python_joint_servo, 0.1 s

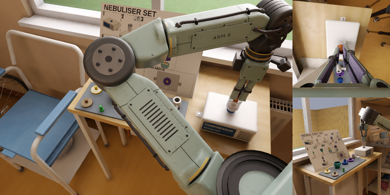R joints -14 113 69 125 -121 -93 -153, 423 -286 155, 0 1 -100, -60 80 0, 9. Torso joints 616. Camera 251 179 647, 53 -37 -77, -61 -79 -4
arm.servo_j([-0.251, 1.975, 1.207, 2.183, -2.108, -1.620, -2.665])
arm.gripper.move(0.009)
torso.move(0.616)

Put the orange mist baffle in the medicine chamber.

arm.servo_j([-0.251, 1.972, 1.213, 2.188, -2.102, -1.615, -2.668])
arm.gripper.move(0.000)
